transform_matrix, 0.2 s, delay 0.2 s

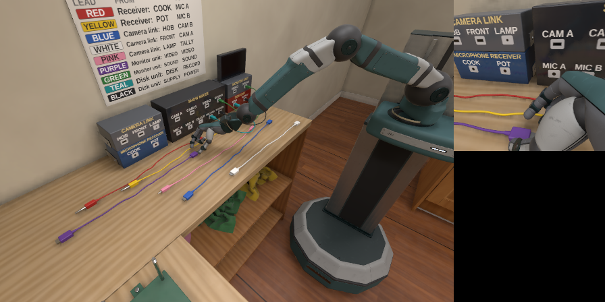R 582 -574 35, 71 -5 -70, -7 -100 0, 19, tips 15 24 124, 16 71 125, 7 43 74. Base. Camera 998 -42 540, -59 -52 -62, -66 75 0
matrix: 0.698 -0.068 0.713 0.582 -0.049 -0.998 -0.048 -0.574 0.714 -0.002 -0.700 0.035; gripper: 0.019; thumb: 0.015 0.024 0.124; index: 0.016 0.071 0.125; middle: 0.007 0.043 0.074
base: 0.000 0.000 0.000

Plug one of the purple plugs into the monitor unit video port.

matrix: 0.703 -0.062 0.708 0.591 -0.045 -0.998 -0.042 -0.579 0.710 -0.002 -0.705 0.014; gripper: 0.018; thumb: 0.015 0.023 0.124; index: 0.015 0.071 0.125; middle: 0.006 0.043 0.074
